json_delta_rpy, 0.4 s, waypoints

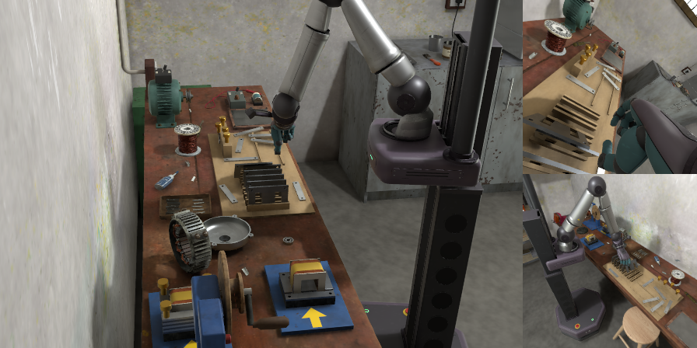R 418 -183 125, 0 -4 -100, 8 -100 4, 14, tips 17 26 107, 17 68 107, 6 43 75, -10 41 66, -22 39 59. Base. Camera 387 1650 994, 4 -89 -46, -100 -5 2

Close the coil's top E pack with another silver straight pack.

{"arm": {"position": {"x": 23.6, "y": -160.5, "z": -0.5}, "rotation": {"roll": 0.7, "pitch": 0.5, "yaw": -10.2}, "thumb": {"thumb_x": -0.1, "thumb_y": 0.1, "thumb_z": 0.3}, "index": {"index_x": -0.5, "index_y": -0.6, "index_z": 0.4}, "middle": {"middle_x": 0.0, "middle_y": 0.0, "middle_z": 0.1}, "little": {"little_x": 0.0, "little_y": 0.3, "little_z": -0.3}}, "base": {"forward": 0.1, "left": -0.1, "turn_left": 0.0}}
